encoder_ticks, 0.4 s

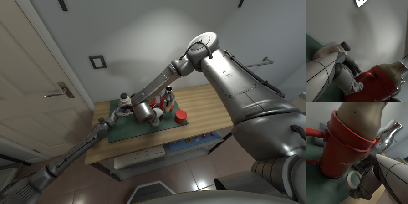R joints 97 29 -112 108 -113 83 -28, 506 -102 924, -1 0 -100, 67 -74 0, 52, tips 13 16 134, 25 85 136, 6 85 135, -11 79 131. L joints 20 39 -45 107 78 -2 54, 601 37 964, 1 -100 0, -100 -1 0, 30, tips 15 -28 134, 25 -73 135, 7 -74 135, -11 -74 131. Torso joints 798. Base. Head -11 46. Camera 135 -15 1498, 68 -14 -72, -19 -98 0
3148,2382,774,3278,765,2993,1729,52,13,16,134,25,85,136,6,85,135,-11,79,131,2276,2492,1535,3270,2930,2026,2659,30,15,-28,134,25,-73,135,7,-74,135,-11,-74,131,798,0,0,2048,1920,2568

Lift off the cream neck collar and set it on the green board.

3085,2340,748,3225,710,2974,1751,38,14,31,132,24,75,134,6,81,134,-11,79,131,2277,2492,1534,3271,2931,2027,2659,30,14,-27,134,25,-74,135,7,-73,135,-11,-75,131,798,0,0,2048,1921,2567
